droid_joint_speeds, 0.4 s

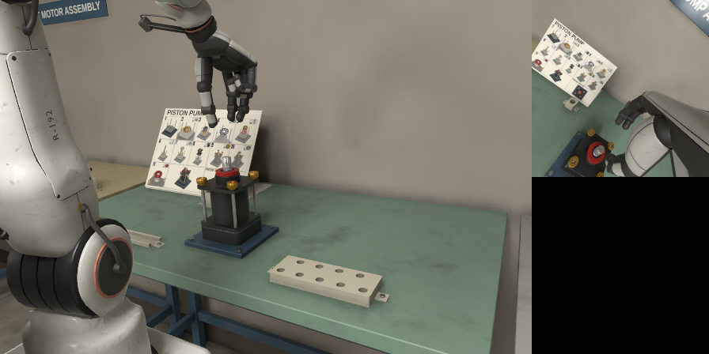R joints -14 -13 106 -28 60 3, 554 108 305, 0 0 -100, 100 -1 0, 66, tips 21 23 176, 33 110 178, 9 111 178, -14 57 94, -31 56 84. Torso joints 406. Base. Camera -225 -462 432, 82 49 -28, 50 -86 -5

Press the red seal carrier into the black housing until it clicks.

done
